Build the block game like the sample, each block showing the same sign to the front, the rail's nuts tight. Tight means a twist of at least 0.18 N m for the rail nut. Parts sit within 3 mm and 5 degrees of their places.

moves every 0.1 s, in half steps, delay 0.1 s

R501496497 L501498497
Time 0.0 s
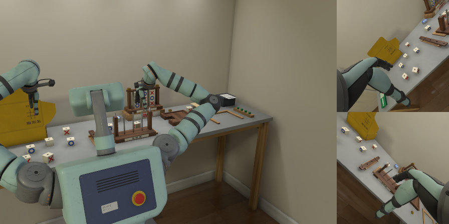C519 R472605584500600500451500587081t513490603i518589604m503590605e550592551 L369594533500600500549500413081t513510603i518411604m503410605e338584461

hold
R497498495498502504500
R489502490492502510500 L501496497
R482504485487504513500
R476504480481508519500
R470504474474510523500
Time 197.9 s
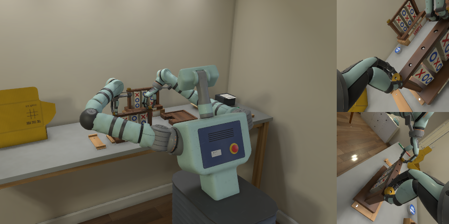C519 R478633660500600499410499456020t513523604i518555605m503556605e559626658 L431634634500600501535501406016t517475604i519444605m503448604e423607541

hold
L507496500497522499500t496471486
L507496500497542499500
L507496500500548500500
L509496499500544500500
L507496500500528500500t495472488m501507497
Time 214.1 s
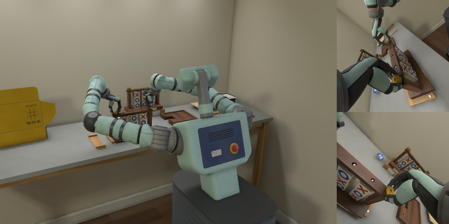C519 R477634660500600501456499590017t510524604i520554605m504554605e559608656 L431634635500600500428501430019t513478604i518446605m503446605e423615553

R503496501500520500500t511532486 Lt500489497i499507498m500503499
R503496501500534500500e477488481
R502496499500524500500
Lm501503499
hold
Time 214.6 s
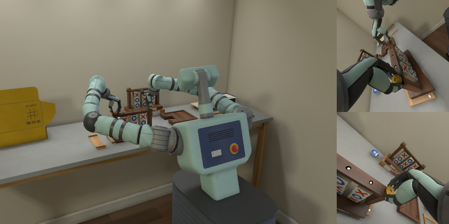C519 R477634660500600500472500596016t516525605i520553605m503554605e556605653 L431633635500600500428501430019t513478604i518446606m503446605e423616553

Rt503530486m501488495 Lt501488497i499509497
Lt501486497i499510497m500504499
Lt501485495i499511496m500505498
Rt501530486
Lt501485496
Rt500523491i498486495m500491496 Li499510497
Rt500508498i499495499m500497499
Rt500499500i500501500m500501500
Rt500499500i500501500m500501500
R504496500t500499500i500502500m500502500
Rt500499500i500502500m500502500
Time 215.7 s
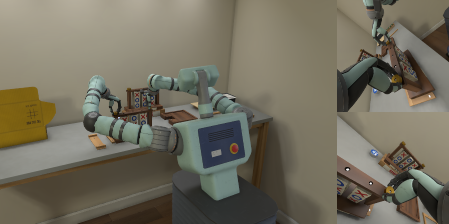C519 R477633661500600500472500596021t518522605i520555605m504556605e556605653 L431634635500600500428501430019t513478604i518446605m503446605e423616553

Rt499495500i500506500m500505500
Rt497490499i499510500m500509500
Rt496492499i498507500m500507500
Rt496496500
hold
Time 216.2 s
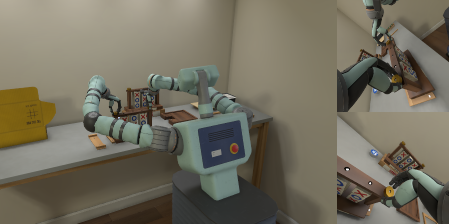C519 R477633661500600500472500596039t514513604i518564605m504565605e556605653 L431634635500600500428500430019t513478604i518446605m503446605e423616553

hold
Rt499501500
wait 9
R503496498500466500500
R503498498500432500500
R504500500498424501500
R503498498498424501500 L503496501
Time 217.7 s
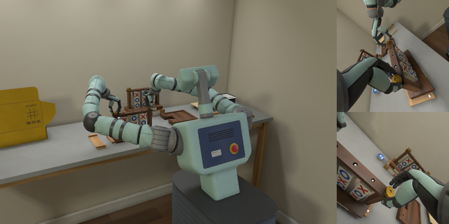C519 R477633660500600500442500582038t513514605i518564605m504565605e561614658 L431634635500600500428500430019t513478604i518446606m503446605e423616553

R503496498501422502500
R504498500501424502500
R504498500500442500500
R502498499500462500500
R502498499500480500500 Lt500485496m500504499
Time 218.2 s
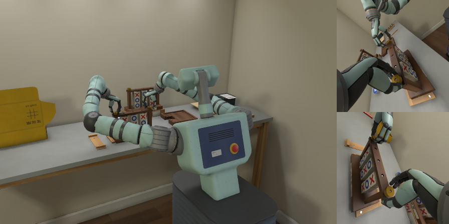C519 R477633660499600500405499531038t513514605i518564605m504565605e565624661 L431633635500600500428500430019t514478605i518446606m503446605e423616553

hold
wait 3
R503496498
Rt500503500i499497500m500497500
Rt500509500i499492500m500491500
Rt500512500i500488500m500488500
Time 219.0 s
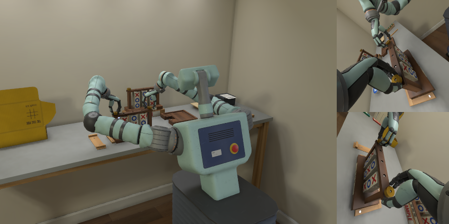C519 R477633660499600500403499526035t513515605i518562605m504563605e565624662 L431633635500600500428501430019t513478605i518446606m503446605e423616553

Rt500512500i500489500m500488500
Rt500507498i500496499m500498499
Rt502518494i499489496m500496497
Rt503527489i499484493m500493496
Rt503525490
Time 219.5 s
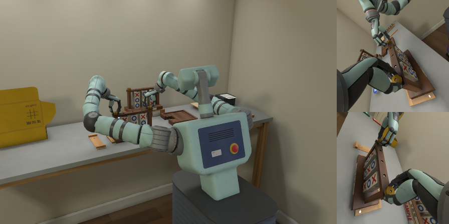C519 R477634660499600500403499526018t512524604i517555605m503555605e565624662 L431633635500600500428501430019t513478605i518446606m503446605e423616553

Rt504527489i499481493m500490496
Rt504523491i499483494m500491497
Rt504522492i499484495m501492497
Rt504525490i500482494m501491497
Rt505528488i500480492m501490496
Rt504527489i499482493m500491496
R503496498500504500500t504522492i498485495m500493497
R503496498500520500500
R503496501500538500500
R503496501500544500500t505525490i499482493m500491496
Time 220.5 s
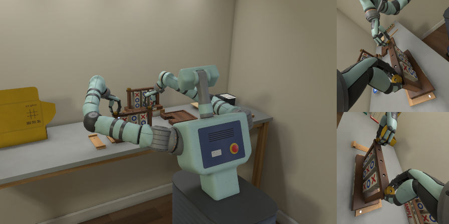C519 R477634660499600499407500536018t511524604i518555605m503555605e565622661 L431633635500600500428501430019t513478605i518446606m503446605e423616553

R503496501500542500500t506528488i499481492m500489496 Lt499487496i500509497
R506496501503528501500t505530486i498480491m501488495 Lt499489497i500508498m500503499
Ri498482492 Lt499488496i499509497m500504498
R507496503500502500500m501487495 Lt500486496i499510497m501505498
Li499511497
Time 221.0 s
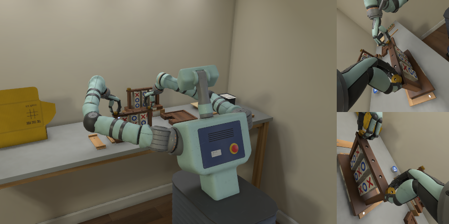C519 R477634660499600500418499558016t512525604i518553605m504556605e564618661 L431633635500600501428501430019t513477604i518446606m503445605e423616553

hold
Lt499491498i499508498m500504499
Lt500490497
Lt500488497i499509497m500505498
R506496501500504500500 Lt500486496i499511497
R506496501500518500500
R506496501500530500500e486490492 Lm500505498
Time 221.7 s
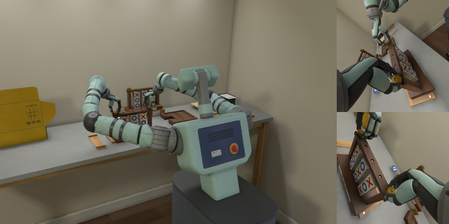C519 R477634660499600500422499563016t512526604i519553605m504556606e564617660 L431633635500600500428501430019t513477604i518446606m503446605e423616553

R505496504500524500500
R505496504
R507496503t508529487m500485494
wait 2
R504496500500500500500
hold
Rt509529487
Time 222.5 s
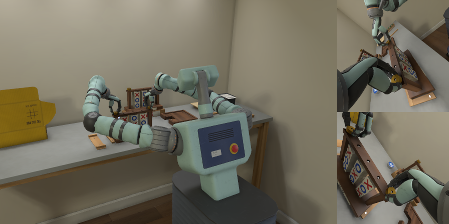C519 R477634660499600500428499570016t511526604i519552604m504557606e562616660 L431633635500600500428501430019t513477604i518446606m503446605e423616553

hold
R503496498500500500500
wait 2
Rt509529486m500484493
Rt507521492i498488496m500489496
R507496503500502500500t502506498i499496499m500497499
R508496505t499500500i500501500m500501500
Rt499499500m500501500
Rt499499500i500501500m500502500
Rt500498500i500501500m500502500
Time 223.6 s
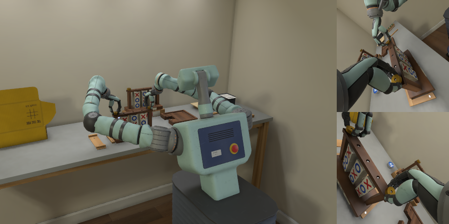C519 R477633660499600500429499570021t512523604i520555605m505559606e563616660 L431633635500600500428501430019t513477604i518446606m503446605e423616553

Rt500493500i500506500m500505500
Rt500490500i499511500m499507500
Rt501493500i499512499m499504499
Ri498505500
Ri499500500
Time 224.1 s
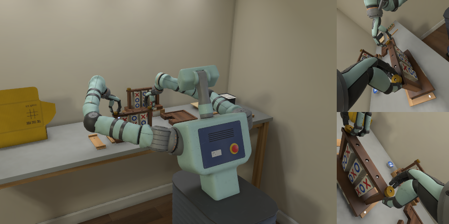C519 R477633660499600500429499570039t512514604i519566605m504565605e563616660 L431633635500600500428501430019t513477604i518446606m503446605e423616553

hold
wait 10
R504498502
R503498505t500503500i500498500m500498500
Rt500508500i500492500m500492500
Rt500512500i500489500m500488500
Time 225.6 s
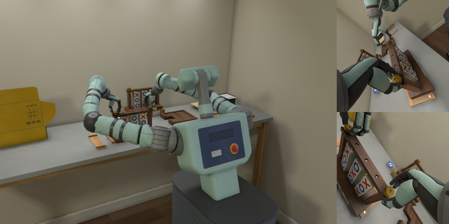C519 R477634661499600500429499570036t513515604i518564605m504564605e563616660 L431633635500600500428501430019t513477604i518446606m503446605e423616553

Rt500511500i500489500m500488500
Rt500502500i500498500m499500500
Rt501510497i499495498m500501499
Rt502522492i499488495m500497497
Rt503528487i499482493m500492496
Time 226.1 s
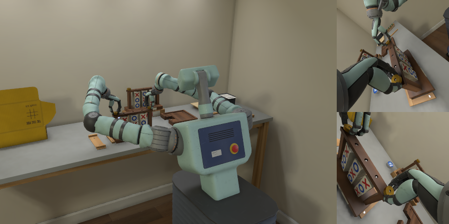C519 R477634661499600500429499570019t513524604i518556605m503554604e563616660 L431633635500600500428501430019t513477604i518446606m503446605e423616553

Rt503527488 Lt501488497i499510497m501504499
Rt503528487i499479492m501491497 Lt501491498i500508497m501503499
Rt503528488m501492498
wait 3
R503496501500504500500
R503496501500522500500
